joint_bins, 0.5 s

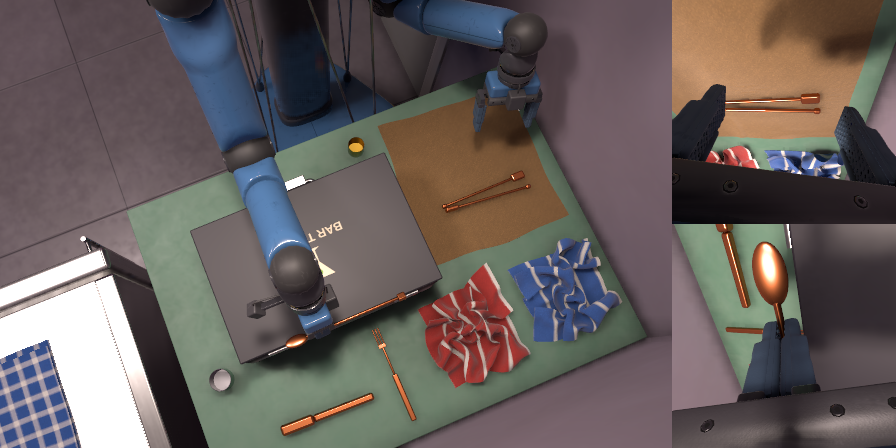R joints 0 21 108 1 -108 -91, 597 -208 181, 37 2 -93, -93 -3 -37, 5. L joints 30 -18 141 15 -108 -39, 337 298 119, 34 -10 -94, 28 96 0, 94. Torso joints 657. Base. Camera 674 -210 1339, -21 8 -97, 37 93 0

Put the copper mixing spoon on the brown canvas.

82 115 148 106 127 166 0 128 128 128 128 128 128 255 128 128 128 128
